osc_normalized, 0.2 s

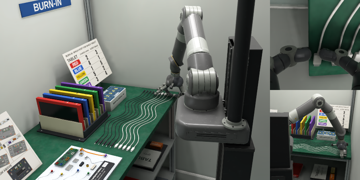R 216 -597 5, 6 -18 -98, 97 -24 10, 13, tips 0 -19 157, 30 123 158, 0 17 160, -30 123 158. Base. Camera 108 1139 854, 19 -89 -41, -98 -18 -6

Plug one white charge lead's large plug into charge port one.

[0.024, -0.023, 0.003, -0.017, 0.014, -0.063, 0.82, 0.000, 0.000, 0.000, 0.000, 0.000, 0.000, 0.000, 0.000, 0.000, 0.000, 0.000, 0.000, 0.000, 0.000, 0.000]
